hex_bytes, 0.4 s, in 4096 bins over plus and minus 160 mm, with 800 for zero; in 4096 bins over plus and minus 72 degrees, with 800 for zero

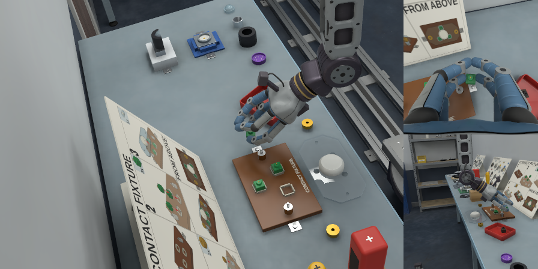R -34 841 793, -78 62 -1, -1 0 100, 0, tips 18 -4 146, 18 8 146, -18 16 147, -18 -17 147. Base. Camera 924, -12 72 68, 99 16 0

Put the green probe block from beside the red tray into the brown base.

68834E66B8E5801742FFF80080080080080E803800800800800800800800800800
